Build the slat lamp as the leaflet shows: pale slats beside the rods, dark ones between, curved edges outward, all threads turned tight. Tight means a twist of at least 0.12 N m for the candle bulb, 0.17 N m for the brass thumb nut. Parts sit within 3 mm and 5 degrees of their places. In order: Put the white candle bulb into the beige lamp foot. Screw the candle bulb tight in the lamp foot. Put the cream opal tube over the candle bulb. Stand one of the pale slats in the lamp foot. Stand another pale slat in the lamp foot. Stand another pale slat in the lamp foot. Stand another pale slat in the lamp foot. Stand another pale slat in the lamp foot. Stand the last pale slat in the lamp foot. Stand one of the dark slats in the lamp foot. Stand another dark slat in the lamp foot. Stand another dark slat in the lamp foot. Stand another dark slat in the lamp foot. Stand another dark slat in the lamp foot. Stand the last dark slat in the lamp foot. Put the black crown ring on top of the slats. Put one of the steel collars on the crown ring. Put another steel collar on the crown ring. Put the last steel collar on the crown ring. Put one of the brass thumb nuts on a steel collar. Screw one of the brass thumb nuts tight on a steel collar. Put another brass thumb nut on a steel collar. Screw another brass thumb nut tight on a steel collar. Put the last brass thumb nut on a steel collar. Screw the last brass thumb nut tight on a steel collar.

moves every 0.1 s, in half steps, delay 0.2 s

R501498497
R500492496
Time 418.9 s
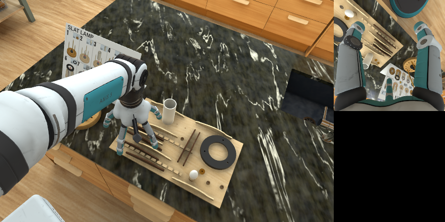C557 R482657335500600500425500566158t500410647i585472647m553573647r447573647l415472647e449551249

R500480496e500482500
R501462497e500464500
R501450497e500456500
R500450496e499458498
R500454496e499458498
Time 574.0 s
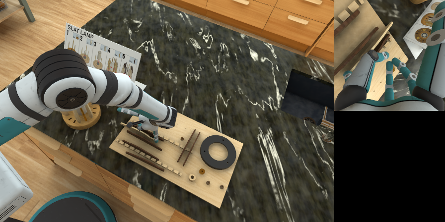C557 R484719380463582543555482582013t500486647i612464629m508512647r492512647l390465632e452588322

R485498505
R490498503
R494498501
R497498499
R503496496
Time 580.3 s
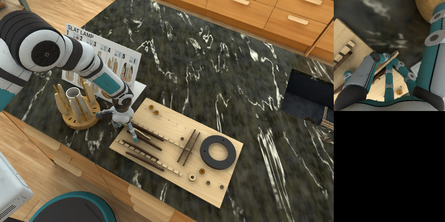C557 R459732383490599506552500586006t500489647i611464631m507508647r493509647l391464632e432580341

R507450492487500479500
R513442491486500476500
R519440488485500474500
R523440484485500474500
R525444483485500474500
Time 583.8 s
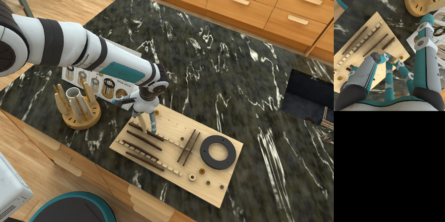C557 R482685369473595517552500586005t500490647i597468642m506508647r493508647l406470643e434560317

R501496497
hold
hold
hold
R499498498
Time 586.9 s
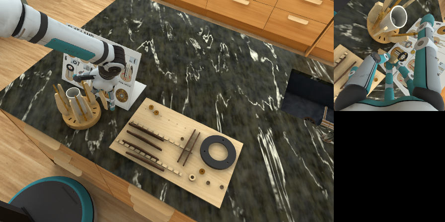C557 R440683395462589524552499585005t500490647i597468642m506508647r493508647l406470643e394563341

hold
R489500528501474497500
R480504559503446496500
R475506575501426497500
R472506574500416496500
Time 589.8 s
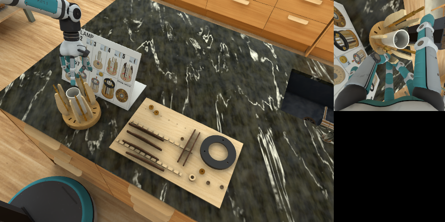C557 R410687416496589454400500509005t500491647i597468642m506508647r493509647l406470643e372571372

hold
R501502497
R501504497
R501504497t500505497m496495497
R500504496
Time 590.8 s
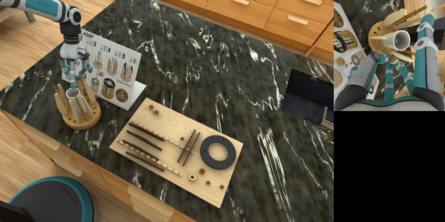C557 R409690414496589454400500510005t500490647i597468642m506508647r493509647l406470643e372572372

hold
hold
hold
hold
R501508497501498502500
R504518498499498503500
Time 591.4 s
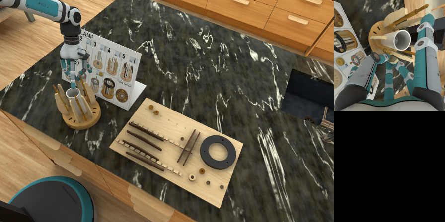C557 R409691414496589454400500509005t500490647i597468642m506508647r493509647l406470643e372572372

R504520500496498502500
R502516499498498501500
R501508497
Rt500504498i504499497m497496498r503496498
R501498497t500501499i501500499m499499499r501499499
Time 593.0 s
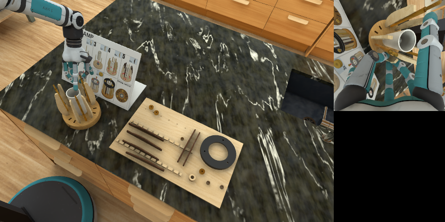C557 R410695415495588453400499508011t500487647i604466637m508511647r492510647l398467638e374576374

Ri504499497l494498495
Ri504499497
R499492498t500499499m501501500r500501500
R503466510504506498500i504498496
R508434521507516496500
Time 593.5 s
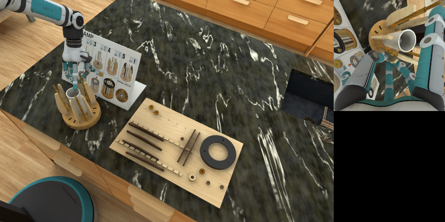C557 R410695415495588453400499508011t500487647i609465633m508511646r492510646l387463629e373576374

R523406506510540497500
R538394481513564498500i504499496
R551400459513580498500
R557414444510588497500
R561436438508590498500
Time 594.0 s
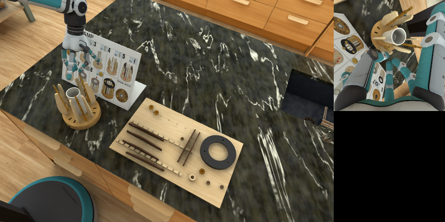C557 R415674416483592465409500542013t500486646i610464631m509512646r492511646l387463629e376564363

R563456437507588496500
R563476435503588496500
R563488435501588497500
R562496435501588497500
R560498436500588496500
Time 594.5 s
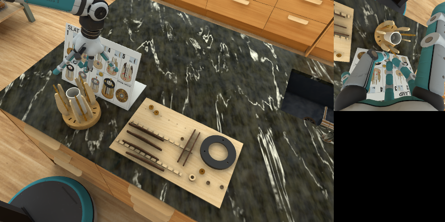C557 R432662400468594492471498596013t500486646i611464631m509512646r492511646l387463629e383556345

R556498438497588495500
R555498441496588493500
R554498444496588493500
R553498444495588494500
R551498445493588495500
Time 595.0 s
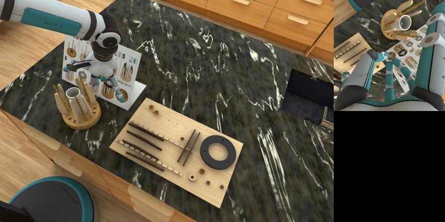C557 R448662385476596516551499586013t500486646i611464631m509512646r492511646l387463629e384551332

R551498445493588495500
R553500444491588496500
R553502444491588496500
R550512448492588497500
R547524452491590500500
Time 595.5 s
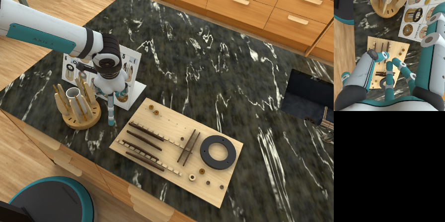C557 R463662370496598521598499521013t500486646i611464631m509512646r492511646l387463629e383549326

R544540458490590503500
R538554463492588502500
R527568473492588502500
R519576479493590504500
R514582484494590505500
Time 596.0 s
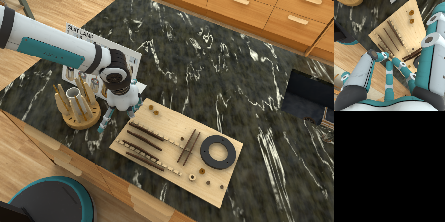C557 R475673358508599511581500442013t500486646i611464631m509512646r492511646l387463629e391554326

R512588485496588506500
R516592483496588506500
R517598480499590507500
R519604479499586507500
R519606479501580506500
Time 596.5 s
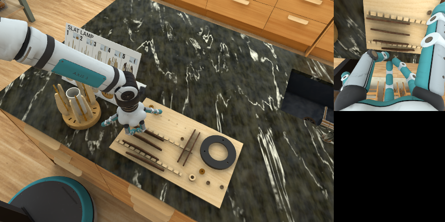C557 R480694354506600500520499402013t500486646i611464631m509512646r492511646l387463629e402566330

R515594481502564504500
R511574486501546502500
R504540491500524500500
hold
hold
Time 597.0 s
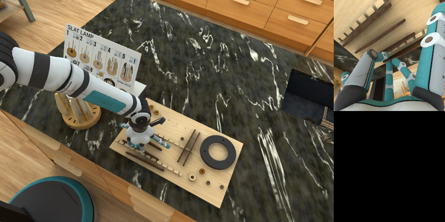C557 R485721349499600499454498411013t500486646i611464631m509512646r492511646l387463629e415588330

R497496499502500499500
hold
hold
hold
hold
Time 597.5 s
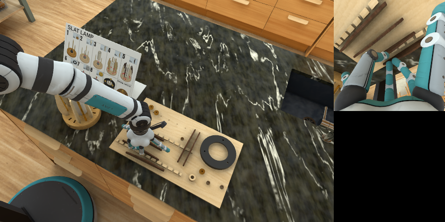C557 R485722349499600500453499412013t500486646i611464631m509512646r492511646l387463629e415588330

hold
R496496502
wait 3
R497508499
R498518501499498498500
R498524501
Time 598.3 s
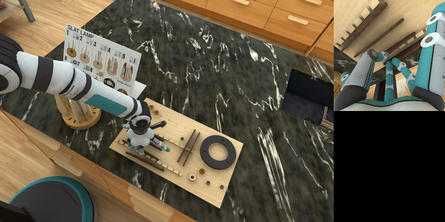C557 R485721349499600500453499412013t500486646i611464631m509512646r492511646l387463629e415588330

R498522501
R497520499
R497516499
R497512499
R497506499t500501500i502499498m499499500r501499500
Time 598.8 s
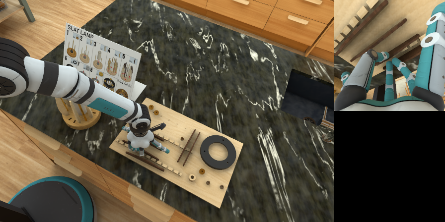C557 R485728350500600499453499412013t500486646i611464631m509512646r492511646l387463629e416592331

Rt500504500m497496500r503496500
hold
Rt500504500m497496500r503496500
Rm496496499r504495500
Rt500501500m498499499r501498499
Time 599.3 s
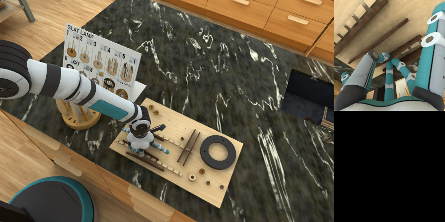C557 R485729350500600499453499412007t500489646i611464631m507509647r493509647l387463629e417593331

Rt500501499i500500499m498498498r502498498l501500501
R497488499i499500500l502501502
R497476499
R497458499i501500499l502501502
R498450501502494499500m498499499
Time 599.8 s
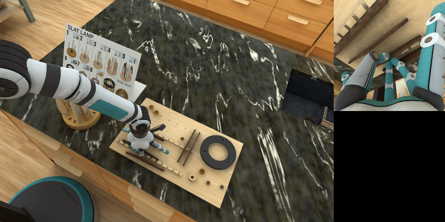C557 R485728350500600499453499412006t500488647i608465633m507508647r493508647l388464630e416591331

R504464509502472499500
R508486516500450500500
R511498521498438501500
R512498523498436501500
R511498521500436500500
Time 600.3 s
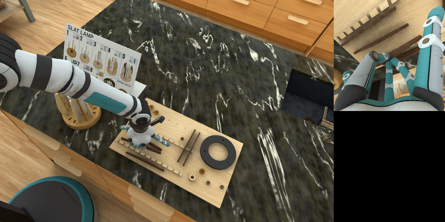C557 R486720352501600500477500403006t500488647i607466635m507508647r493508647l390464632e415588332

R513498521500436500500
R510498520500436500500
R511498521500436500500
R511498521502436499500
R511498521500436500500
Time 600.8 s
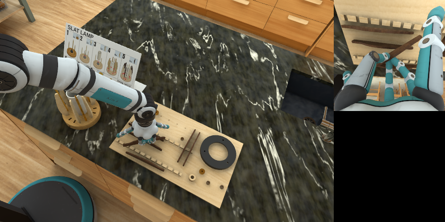C557 R490720358500600499537499407006t500488647i607466635m507508647r493508647l390464632e415592335

R511496521499436498500
R513498521499436498500
R510498520500436500500
R511498521500436500500
R511496521500436500500
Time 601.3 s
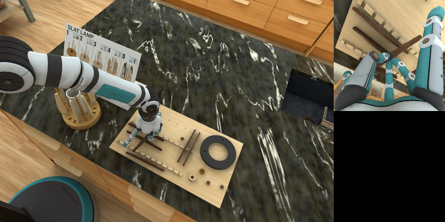C557 R493720364501600499583498444006t500488647i607466635m507508647r493508647l390464632e416596337

R511498521500436500500
R511498521500436500500
R513498521499436498500
R512498519499436498500
R511496521500436500500
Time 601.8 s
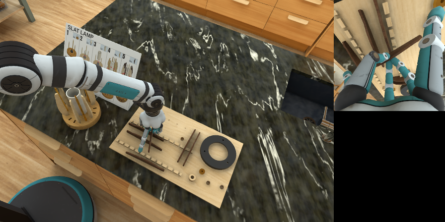C557 R497720370501600500600499502006t500488647i607466635m507508647r493508647l390464632e417602340

R511498521500436500500
R511498521500436500500
R511498521500436500500
R511498521500436500500
R510498520500436500500
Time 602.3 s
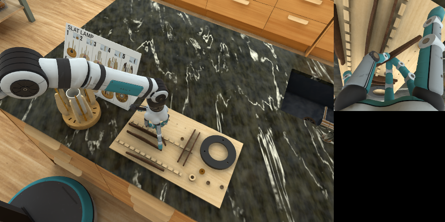C557 R500720375502600500585499553006t500488647i607466635m507508647r493508647l390464632e417607341

R510498520500442500500
R505498511501464497500
R499502503
R497516499500498500500
R497536499
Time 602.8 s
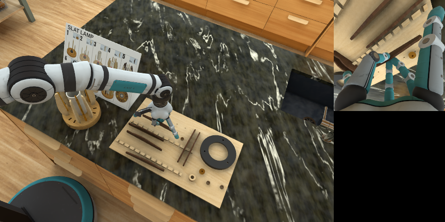C557 R503721381502600501547498588006t500488647i607466635m507508647r493508647l390464632e417614343

R497538499
R497528499
R497516499
R499508498
hold
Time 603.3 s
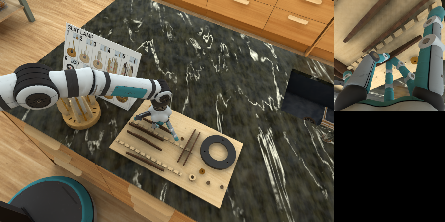C557 R503729381501600501546499589006t500488647i607466635m507508647r493508647l390464632e418623343

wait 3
Ri502499498r501499499
Rt500501500i501500499m499500500
Rt500499500i501500500m500501500r500501500
Rm501501500r500501500
Rt500499500r499501500
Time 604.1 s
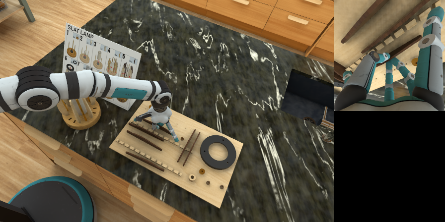C557 R504729381501600501547499588007t500488647i605466636m507509647r493508647l390464632e418623343

Rt500498500i501500500m501501500r499501500
Rt500497500m501502500r498502500
Rt500498500i502499498m501502500r498503500l499500499
Ri504498497r499502500l498499498
Ri504498496
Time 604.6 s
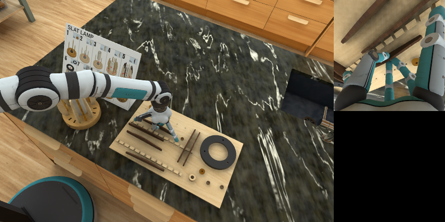C557 R504729381501600501547499588010t500486647i607466634m508510647r492510647l390464632e418623343

R497494499500502500500l498499498
R496478500500518500500i504499496
R494462501500538500500
R488464504500564500500t500501500
R480478505500582500500
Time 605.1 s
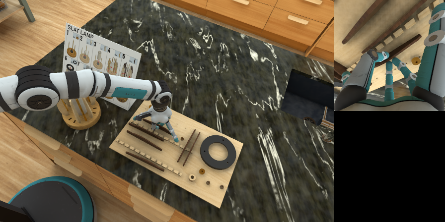C557 R503727381501600501555499584014t500485647i611464631m509511647r491512647l388463630e417619344

R479488508500590500500
R481492507500592500500
R480496505500594500500
R480496505500594500500
R483496506500592500500
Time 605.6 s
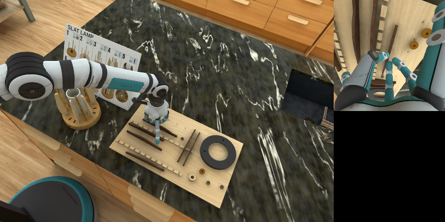C557 R500722383501600500596499530013t500486647i613464629m509511647r491512647l387463629e416613345

R483498506500592500500
R483498506500592500500
R483498506500592500500
R483498506502594499500
R483498506502594499500
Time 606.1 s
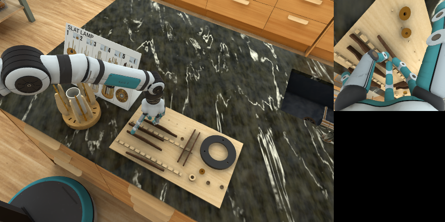C557 R495722385500600499579499439013t500486647i613464629m509511647r491512647l387463629e415609347

R480498505500592500500
R480500505500592500500
R479500508500592500500
R479498508500588500500
R479498508499576498500
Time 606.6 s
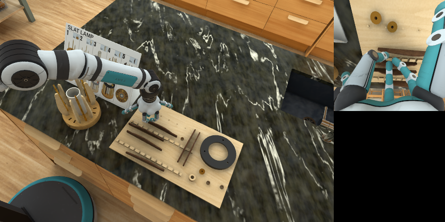C557 R491723387499600499504499400013t500486647i613464629m509511647r491512647l387463629e414605348

R481498507499560498500
R487498504500536500500
hold
hold
hold
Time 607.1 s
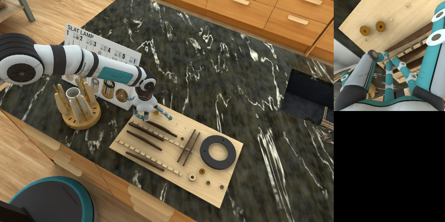C557 R487723389499600499452499412013t500486647i613464629m509511647r491512647l387463629e412603349

hold
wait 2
R510512493502500499500
R520526490
R519534488502500499500
R513534494
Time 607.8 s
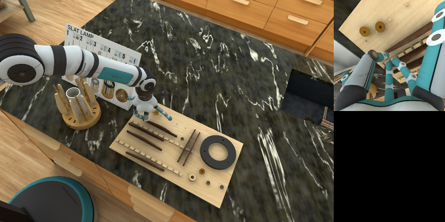C557 R488725388499600500452499412013t500486647i613464629m509511647r491512647l387463629e414607349

R504528496
R499520498
R499510498
R497506499
hold
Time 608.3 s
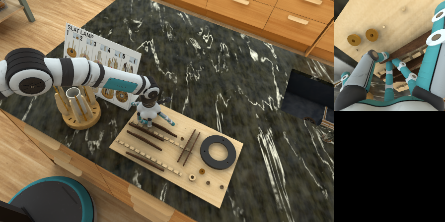C557 R491733387500600500453500412013t500486647i613464629m509511647r491512647l387463629e415614348

hold
Rt500502500m498498500r502498500
Rt500506500m496495500r504495500
Rm496495499r504495499
Rt500506499m495495499r504494499
Rt500502498m497498498r502498498
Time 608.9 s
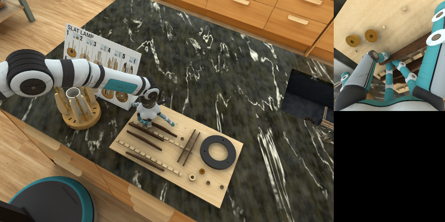C557 R491733387500600500453500412007t500489647i613464629m507509648r493509648l387463629e415614348

Rt500502498i498500502r502498498l501500501
Rm498498498
R499502498i497501503
hold
R497496499499500498500
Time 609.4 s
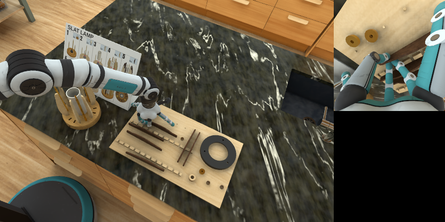C557 R491733387500600500453500412006t500489647i612464630m507509648r493509647l388463630e415614348

R497490499498500496500l501501501
R499480498497500495500
R500470496496500491500
R503456496494500487500
R506448495493500486500l501500501
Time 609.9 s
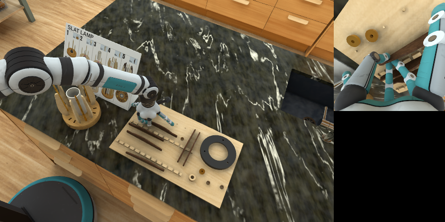C557 R491731387503600498453500412006t500489647i610464632m507509648r493509647l389464631e414609349

R512442492491500482500
R517440489490500480500
R522440487488500481500l500500499
R526444485488500481500
R526452485491500482500
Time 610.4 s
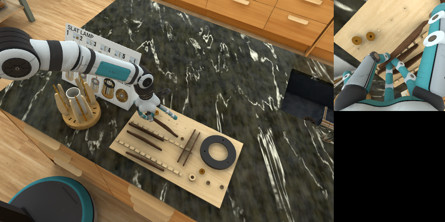C557 R495717385518598491452501412006t500489647i610465632m507509648r493509647l390464632e410596350

R526460485492500484500
R520470486492500488500
R515480490496500491500
R508488494
R500494496499500498500
